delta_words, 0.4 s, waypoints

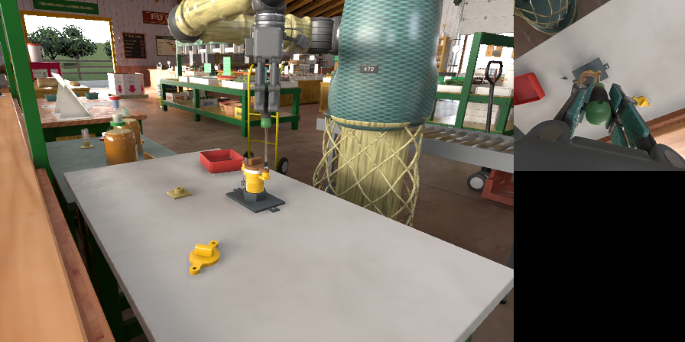R 24 82 717, 0 100 0, -11 0 -99, 28. Camera 331, 0 32 95, 100 -2 0

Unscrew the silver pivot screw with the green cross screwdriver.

R right 2 down 4 ccw 48 close 13
